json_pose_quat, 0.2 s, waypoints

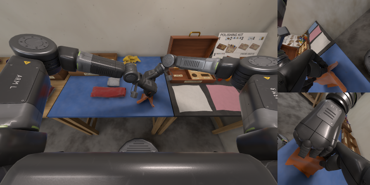R 475 -66 120, 0 0 -100, 0 100 0, 0, tips 14 37 125, 20 52 126, 4 51 126, -13 48 122, -28 49 109. L 392 -66 132, 10 0 -100, -1 100 0, 0, tips 13 -40 125, 21 -52 126, 5 -52 126, -13 -47 122, -28 -49 109. Base. Head 0 54. Camera 68 -1 624, 58 0 -82, 0 -100 0
{"right": {"position": [0.475, -0.066, 0.120], "rotation": [0.002, 0.002, -1.000, -0.001], "gripper": 0.000, "thumb": [0.014, 0.037, 0.125], "index": [0.020, 0.052, 0.126], "middle": [0.004, 0.051, 0.126], "ring": [-0.013, 0.048, 0.122], "little": [-0.028, 0.049, 0.109]}, "left": {"position": [0.392, -0.066, 0.132], "rotation": [0.050, -0.003, 0.999, 0.000], "gripper": 0.000, "thumb": [0.013, -0.040, 0.125], "index": [0.021, -0.052, 0.126], "middle": [0.005, -0.052, 0.126], "ring": [-0.013, -0.047, 0.122], "little": [-0.028, -0.049, 0.109]}, "base": [0.000, 0.000, 0.000], "head": [0.000, 0.951]}

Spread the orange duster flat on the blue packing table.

{"right": {"position": [0.473, -0.064, 0.139], "thumb": [0.017, 0.062, 0.115], "index": [0.020, 0.037, 0.120], "middle": [0.005, 0.045, 0.123], "ring": [-0.013, 0.047, 0.122], "little": [-0.028, 0.050, 0.109]}, "left": {"position": [0.389, -0.065, 0.151], "rotation": [0.052, 0.000, 0.999, 0.000], "thumb": [0.017, -0.064, 0.115], "index": [0.020, -0.039, 0.121], "middle": [0.005, -0.045, 0.123], "little": [-0.027, -0.050, 0.109]}}
